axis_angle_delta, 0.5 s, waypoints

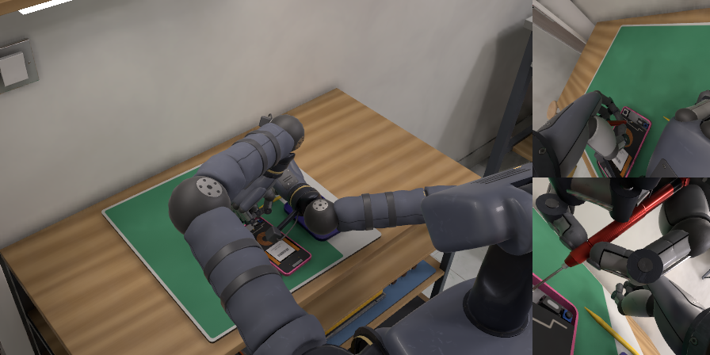R 721 29 835, 77 -5 -64, 62 31 72, 0, tips 35 65 102, 21 42 64, 5 40 64, -10 38 59, -22 38 55. L 586 107 847, -14 -20 -97, -12 -97 22, 0, tips 18 -36 107, 19 -57 108, 6 -45 63, -10 -43 56, -22 -42 51. Base. Camera -283 470 1796, 69 -31 -66, -39 -92 2

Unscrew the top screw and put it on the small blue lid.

right position: 0.0 0.0 0.0; thumb: 0.0 0.1 0.0; index: 0.0 0.0 0.1; middle: 0.0 0.0 0.0; ring: 0.0 0.0 0.0; little: 0.0 0.0 0.0
left position: -0.1 -0.1 0.2; rotation: -0.03 0.87 -0.50 0.3; thumb: 0.1 -0.9 -0.5; index: 0.1 0.5 -0.3; ring: 0.0 0.1 0.1; little: 0.0 0.0 0.0
